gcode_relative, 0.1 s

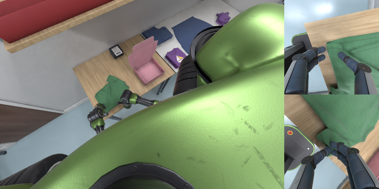R 337 -41 832, 41 -11 -91, 78 -48 41, 0, tips 0 -7 146, 12 4 147, -12 4 147. L 370 176 836, 1 0 -100, 97 -26 1, 32, tips 0 25 146, 12 -24 146, -12 -23 146. Base. Camera 74 -29 1709, 26 -18 -95, -56 -83 0

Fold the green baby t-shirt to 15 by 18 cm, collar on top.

T2 G91 G1 X-0.3 Y0.5 Z-4.1 A-0.3 B0.0 C0.1 S31.6
